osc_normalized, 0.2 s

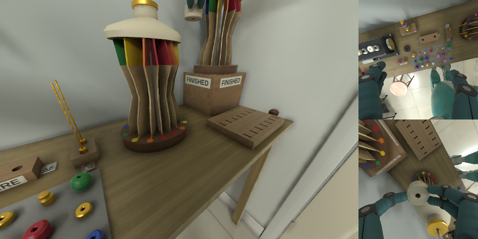R 527 -183 1071, 0 0 -100, -96 26 0, 35, tips 0 -28 130, 12 24 131, -12 24 131. L 339 321 1127, 1 0 -100, 0 -100 0, 126, tips 0 75 145, 12 -74 147, -12 -74 147. Base. Head -19 27. Camera 186 -30 971, 84 -29 -45, -32 -95 0

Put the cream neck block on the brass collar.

[-0.026, 0.203, 0.214, 0.000, 0.000, 0.000, 0.67, 0.000, 0.000, 0.000, 0.000, 0.000, 0.000, 0.000, 0.000, 0.000, 0.000, 0.000, 0.000, 0.000, 0.000, 0.000, -1.00, 0.000, 0.000, 0.000, 0.000, 0.000, 0.000, 0.000, 0.000, 0.000, 0.000, 0.000, 0.000, 0.000, 0.000]
